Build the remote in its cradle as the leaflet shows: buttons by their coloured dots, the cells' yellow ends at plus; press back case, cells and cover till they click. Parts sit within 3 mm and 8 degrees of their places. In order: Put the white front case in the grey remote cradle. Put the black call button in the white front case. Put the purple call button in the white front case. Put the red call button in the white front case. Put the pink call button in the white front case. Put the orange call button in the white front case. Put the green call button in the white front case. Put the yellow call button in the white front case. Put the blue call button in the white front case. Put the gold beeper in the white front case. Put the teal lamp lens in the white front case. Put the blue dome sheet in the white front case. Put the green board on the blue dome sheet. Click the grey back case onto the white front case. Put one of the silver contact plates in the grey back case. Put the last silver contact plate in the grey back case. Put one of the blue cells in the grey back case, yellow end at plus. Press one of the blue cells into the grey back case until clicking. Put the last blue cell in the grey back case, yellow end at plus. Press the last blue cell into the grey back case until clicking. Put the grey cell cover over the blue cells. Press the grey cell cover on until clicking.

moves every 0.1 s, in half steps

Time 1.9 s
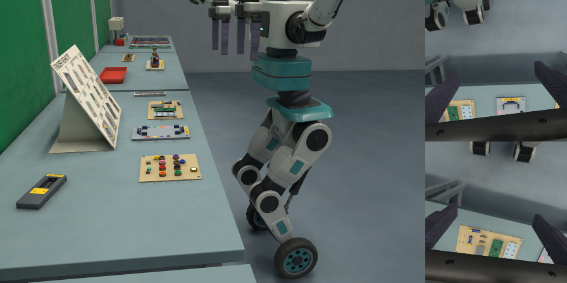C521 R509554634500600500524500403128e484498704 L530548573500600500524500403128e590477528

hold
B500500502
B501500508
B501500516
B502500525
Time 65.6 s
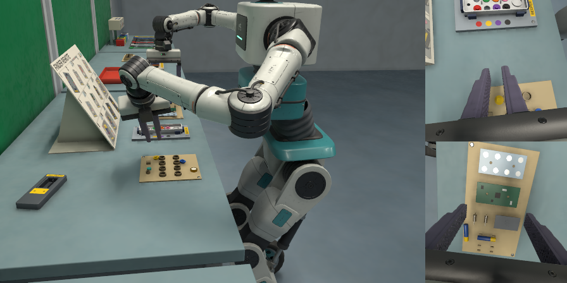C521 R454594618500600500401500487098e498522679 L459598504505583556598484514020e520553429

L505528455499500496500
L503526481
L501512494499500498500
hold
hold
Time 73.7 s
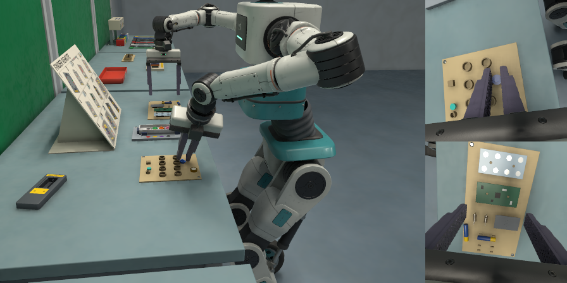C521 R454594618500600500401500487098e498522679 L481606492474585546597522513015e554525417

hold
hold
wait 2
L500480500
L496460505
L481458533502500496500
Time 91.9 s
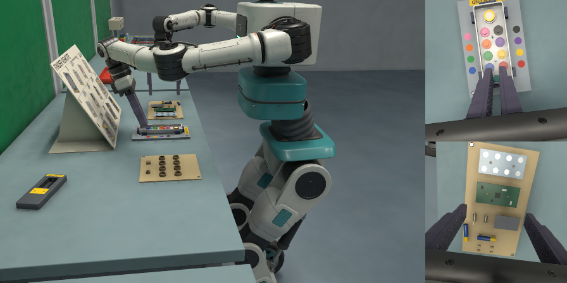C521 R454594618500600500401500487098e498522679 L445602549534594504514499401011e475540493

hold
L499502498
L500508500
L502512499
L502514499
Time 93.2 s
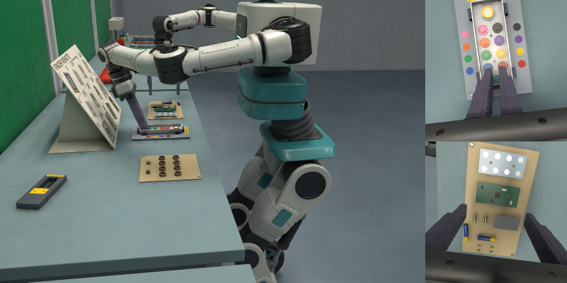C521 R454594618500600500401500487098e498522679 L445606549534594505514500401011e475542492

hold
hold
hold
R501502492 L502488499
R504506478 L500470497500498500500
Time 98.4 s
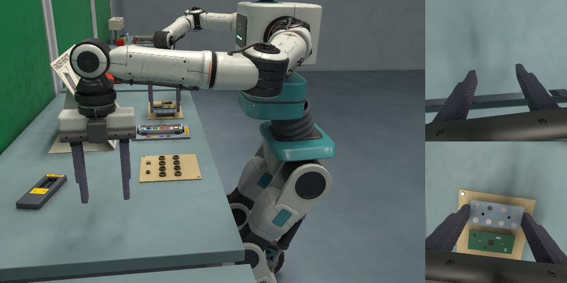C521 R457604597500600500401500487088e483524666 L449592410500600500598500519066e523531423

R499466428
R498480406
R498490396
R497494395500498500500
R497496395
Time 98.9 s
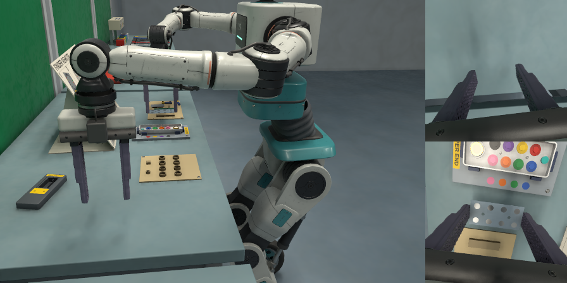C521 R456599572501600501401501486088e470522645 L449592410500600500598500519066e523531423

R498498396e470496404
R499500403
R498512431
R500522461
R499516484
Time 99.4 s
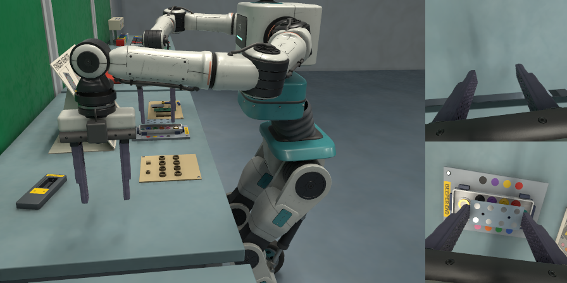C521 R456601550501600501401501486088e465523624 L449592410500600500598500519066e523532423

hold
hold
hold
R501508502
R501516502500502500500
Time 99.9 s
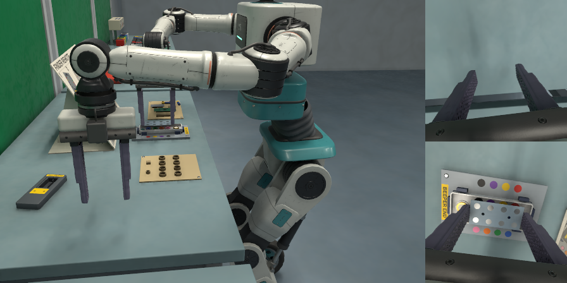C521 R456602550500600500401500486088e465524623 L449592410500600500598500519066e523532423

R500516503
R498514501
R500508500
R500504500500500500503
hold
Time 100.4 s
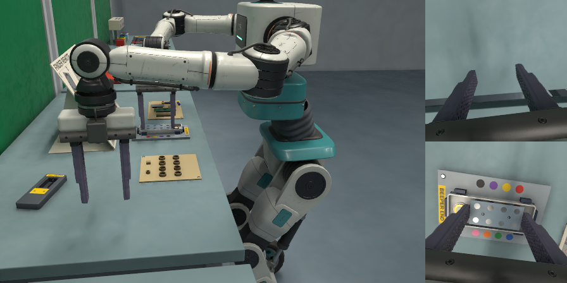C521 R456605550501600500401501487088e465526623 L449592410500600500598500519066e523532423

hold
hold
hold
hold
hold
R501482502
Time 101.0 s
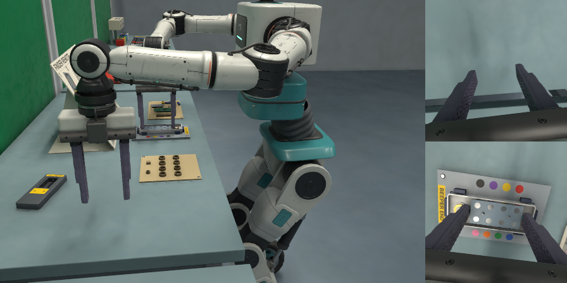C521 R456605550501600500401501487091e465526623 L449592410500600500598500519066e523532423

R500466507
R500466534
R500476563500500500507
R498488584
R499498593
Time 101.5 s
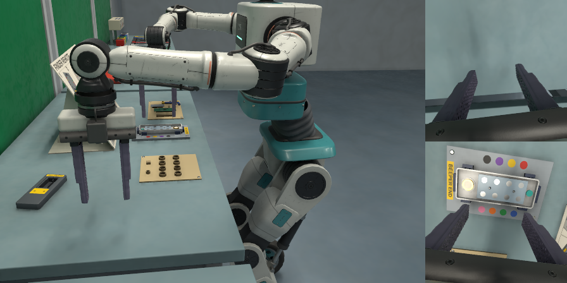C521 R456598562500600500401500487091e467522636 L449592410500600500598500519066e523532423

R499504596
R499504596
R499504596e543494580
R499504596 Le502492499
R499504596
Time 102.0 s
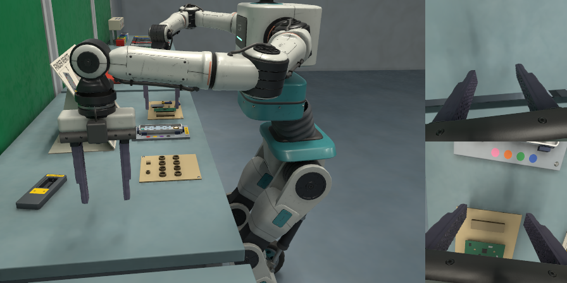C521 R455599587500600500401500487098e479521660 L449592410500600500598500519066e523531423

R499504596
R500510590
R499516579
R501524553
R498526526
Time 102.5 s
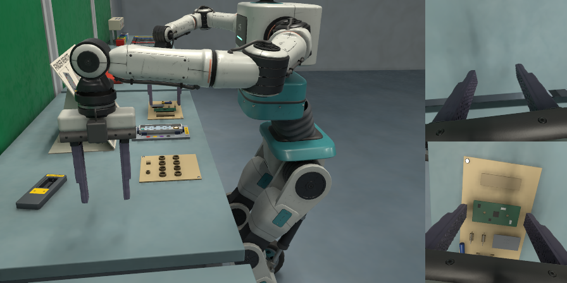C521 R455603611500600499401500487098e493524675 L449592410500600500598500519066e523531423

R499518508
R500506503
hold
hold
R499508498
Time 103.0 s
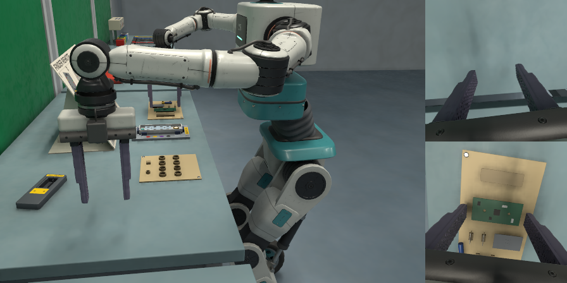C521 R455605612500600500401500487098e493525676 L449592410500600500598500519066e523531423

R499516498
R499516498
R500512500
R500508500
hold
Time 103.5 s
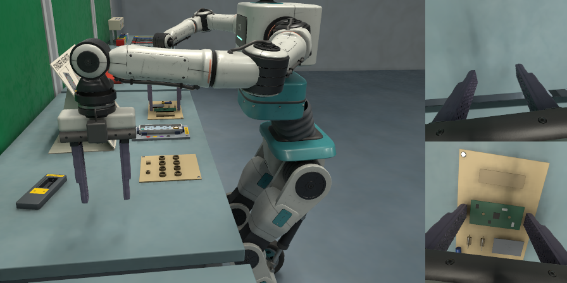C521 R455609612500600500401500487098e493526675 L449592410500600500598500519066e523531423

hold
R500500500500500500488
hold
hold
hold
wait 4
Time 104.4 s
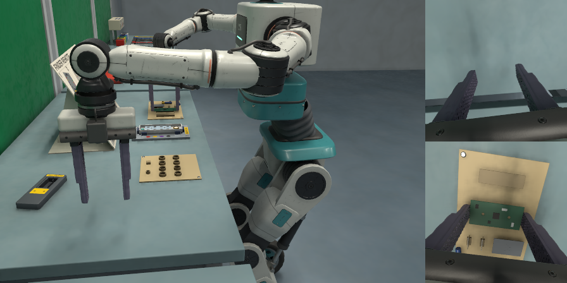C521 R455609612500600500401500487088e493526675 L449592410500600500598500519066e523531423

R500482500
R499464496
R499460471
R502464443
R503476420e448484451
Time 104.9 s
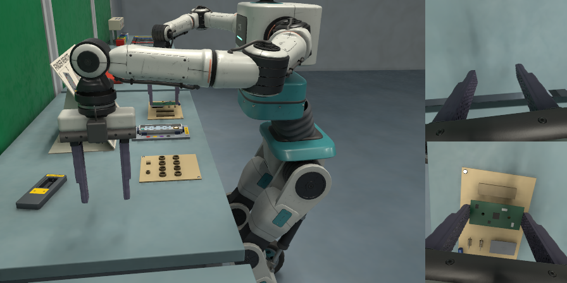C521 R455600604500600500401500487088e489523672 L449592410500600500598500519066e523531423

R502490408e441486436
R501496404e441490426
R501498404
R501496404
R503496403498498501500
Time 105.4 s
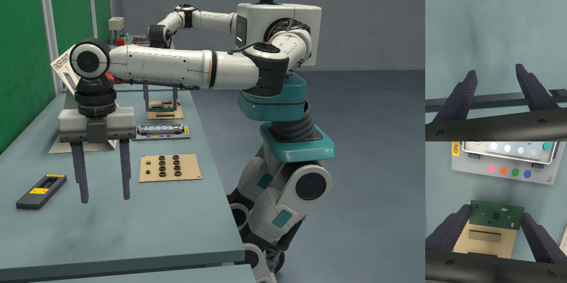C521 R455599577501600501401501487088e474521651 L449592410500600500598500519066e523531423

R503496403
R501498404
R500500410
R501504417
R500512441
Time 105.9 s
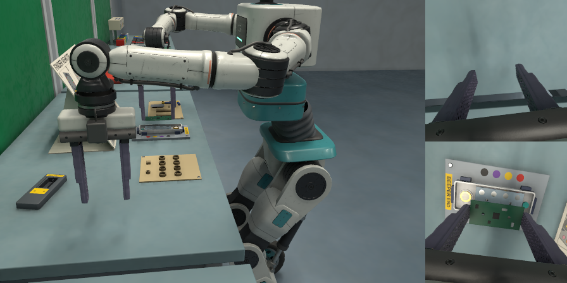C521 R456599552500600501401500486088e465522628 L449592410500600500598500519066e523531423

R500520468
R499516488
hold
hold
R501506502
R501514502
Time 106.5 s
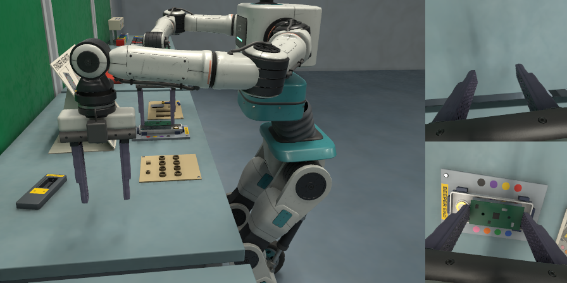C521 R456602550500600500401500486088e465524624 L449592410500600500598500519066e523531423

R500516500
R500514500
R500510500
R500504500500500500503
hold
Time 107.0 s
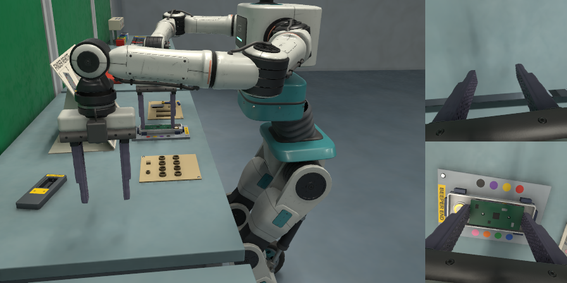C521 R456605550500600500401500486088e465526624 L449592410500600500598500519066e523531423

hold
hold
hold
hold
hold
R500480503500498500500
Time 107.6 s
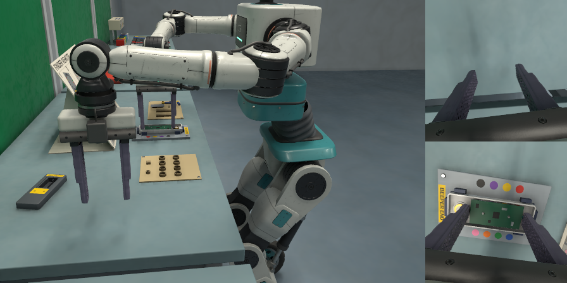C521 R456605550500600500401500486091e465526624 L449592410500600500598500519066e523531423

R500460510500494500500
R494460533500482500500
R491470560500470500460
R488482574500464500460
R486490578502462499460e519488570
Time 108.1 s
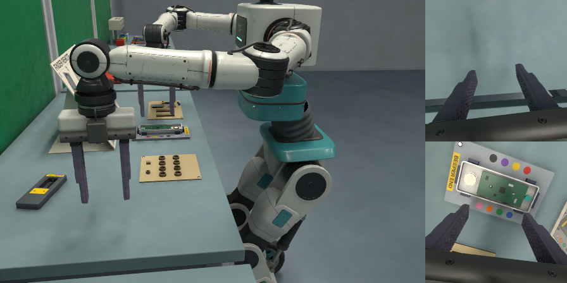C521 R454597561500600500406500466091e467522636 L449592410500600500598500519066e523531423

R484494579502462499500
R486494581502464499461
R488494581502464499500
R487492580500464500500
R486492581500462500500
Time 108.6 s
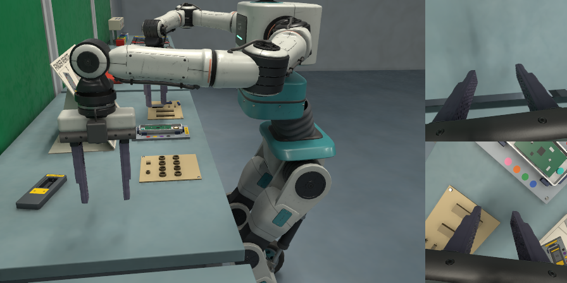C521 R451595582500600500422500438051e475521655 L449592410500600500598500519066e523530423

R484494579502464499500
R487494565502474499500
R492496547501484502500
R496498525501492502500
hold
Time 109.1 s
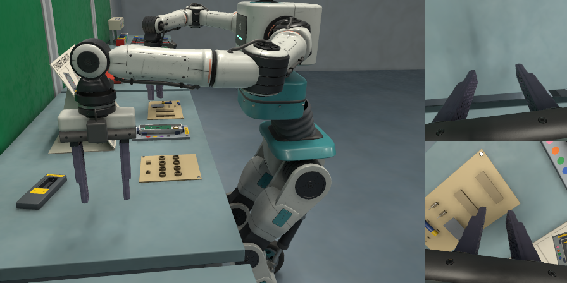C521 R447593599500600500440499420035e483521666 L449592410500600500598500519066e523530423

hold
hold
B500500499
B501500490
B504500474
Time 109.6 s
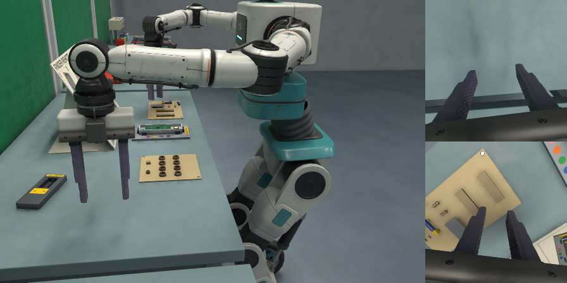C521 R448593600500600500439500421035e484521666 L448592411500600500598500518066e522530423

R500500503 L498500504 B507500457
B509500445
L497500502 B509499440
R501500502 B509499442
B507500451
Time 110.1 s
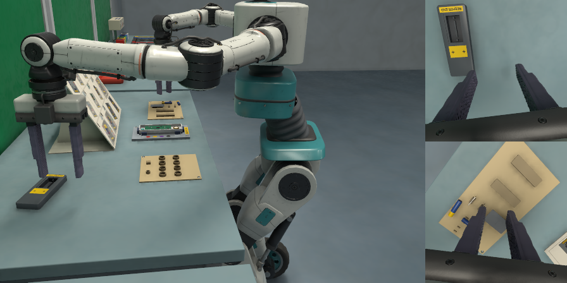C521 R454593622500600500424500435035e503521679 L416592437500600500600500498066e491530434

L502500499 B505500465
R499500496 B503500483
L502500496
L502500496
hold
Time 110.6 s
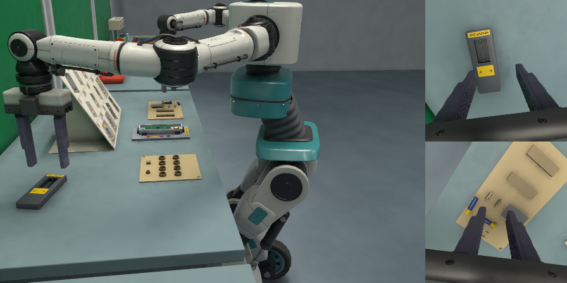C521 R457593629500600500420500440035e510521683 L407592446500600500600500492066e482530438

hold
hold
hold
L491514501
L481528504
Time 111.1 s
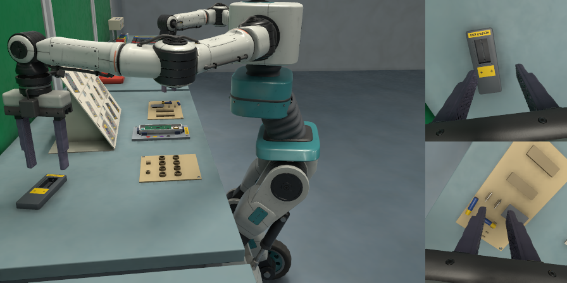C521 R457593629500600500420500440035e510521682 L406594446500600500600500492066e481531438

L473544504
L472554505
L478550503
L488536501
L497518500
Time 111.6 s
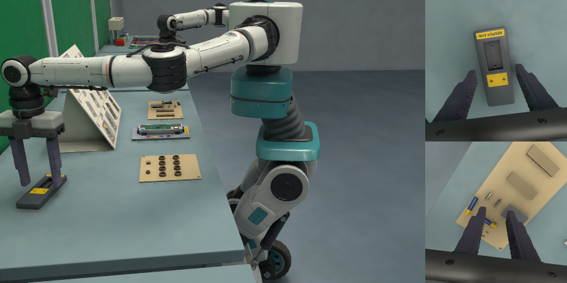C521 R457593629500600500420500440035e510521682 L401605447500600500600500492066e476535444

hold
hold
hold
L500508500
L500514500
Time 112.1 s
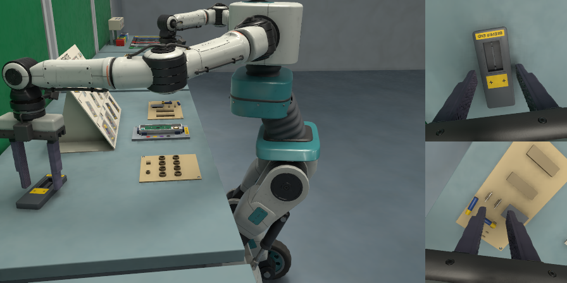C521 R457593629500600500420500440035e510521682 L401607447500600500600500492066e476535444

L498516501
L498514501
hold
L502504499
L502502499500500500481
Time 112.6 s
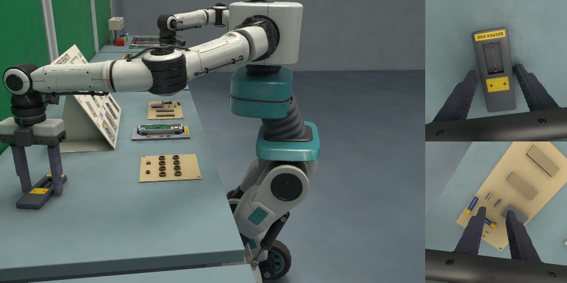C521 R457593629500600500420500440035e510521682 L401609447500600500600500492066e476536444

L500500500
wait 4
L500500500500500500492
hold
hold
R500500500500490500500 L500480500
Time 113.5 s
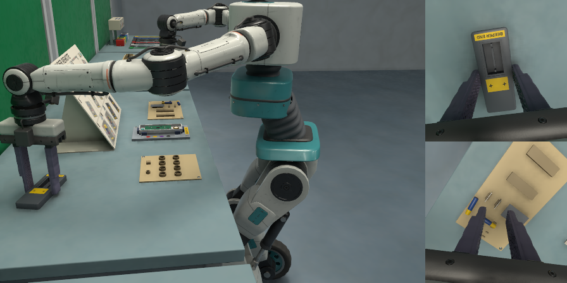C521 R457593629500600500421500439035e510521682 L401609447500600500600500492053e476536444

R500500500500480500500 L505460504500504500500
R500500500500478500500 L522454521500514500500
R500500500500478500500 L543458541500524500500
R500500500500478500500 L560472558500530500500
R500500500500476500500 L570488568502532499500
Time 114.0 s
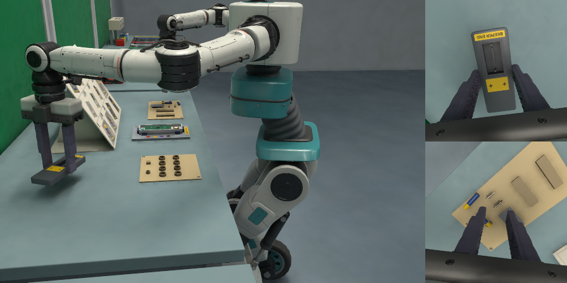C521 R457593629500600500436500424035e510521682 L411599457499600499596501472053e483533437

R500500500500476500500 L574496571500530497500
R500500500500478500500 L574496571500530497500
R500500500500478500500 L575496572502532496500
R500500500500478500500 L575494572503532498500
R500500500500478500500 L573494573502530499500
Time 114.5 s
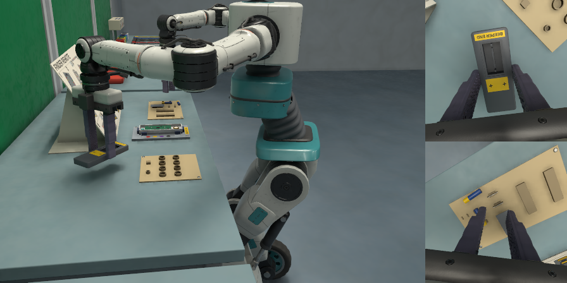C521 R457594629500600500454500411035e510522682 L432597477499600500584501445053e491531432

R500500500500478500500 L570496576500530497500
R500500500500478500500 L565496579500530497500
R500500500500478500500 L560496583502532499500
R500500500500476500500 L553498587502532499500e464502522
R500500500500476500500 L546498590500530497500
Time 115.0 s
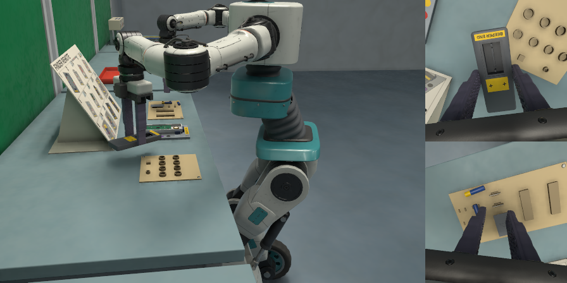C521 R457593629500600500475500403035e510522682 L448596500500600499564500423053e488532434

R500500500500478500500 L536498594502530499500
R500500500500478500500 L531498598502530499500
R500500500500478500500 L525498599500530500500
R500500500500478500500 L518500599500530500500
R500500500500478500500 L514502600502530499500
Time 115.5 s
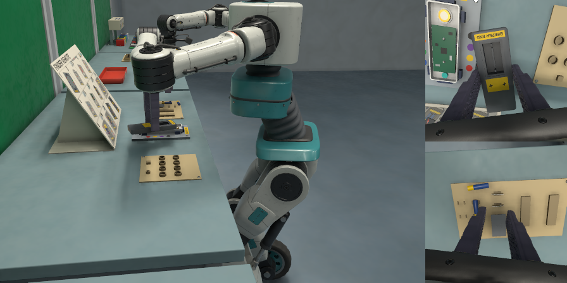C521 R457593629500600500496500400035e510522682 L455596527500600499539499408053e469537451

R500500500500478500500e499492498 L511500600502530499500
R500500500500476500500 L511502597501532502500
R500500500500478500500 L511506590501530502500
R500500500500488500500 L507514563502520499500
L504522534502512499500
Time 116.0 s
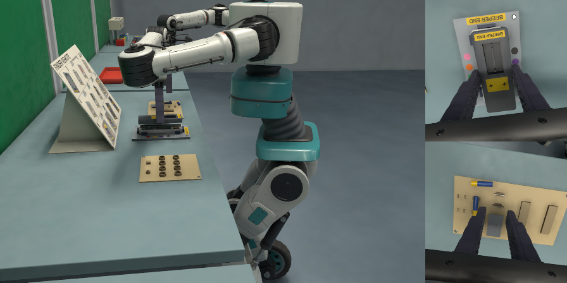C521 R457593629500600500513500401035e510521682 L458598549500600499515499401053e457540474

L502516513
hold
L500500500
hold
L500502500
L500506500
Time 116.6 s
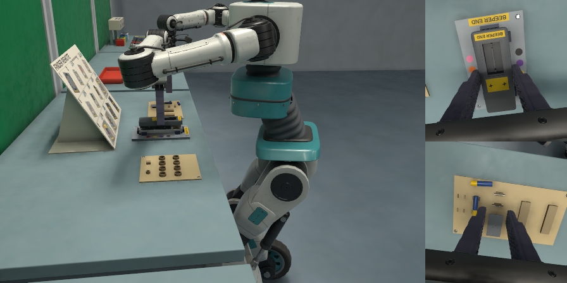C521 R457593629500600500513500401035e510521682 L458600550500600500514500401053e456541476

L500512500
L500514500
L500512500
L500512500
L500514500
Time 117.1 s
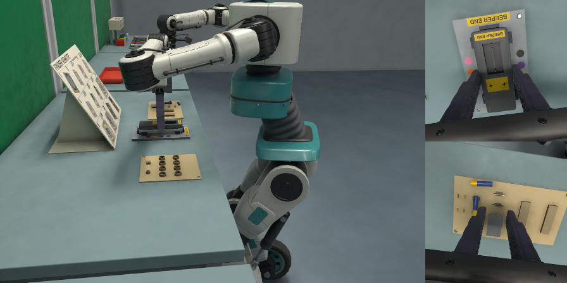C521 R457593629500600500513500401035e510521682 L458603550500600500514500401053e457543476

L500514500
L500520500
L500526500
L502532499
hold
L500532497
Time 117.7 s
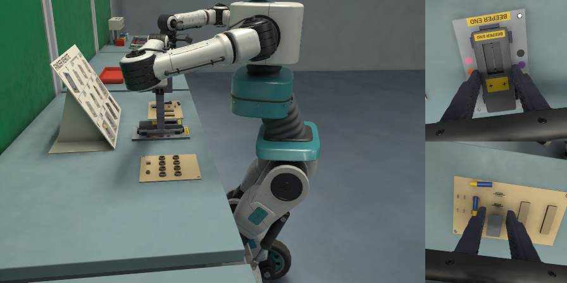C521 R458593629500600500513500401035e510521682 L458603550499600500513500401053e457543476

hold
hold
L502538499
L502540499
L502540499
hold
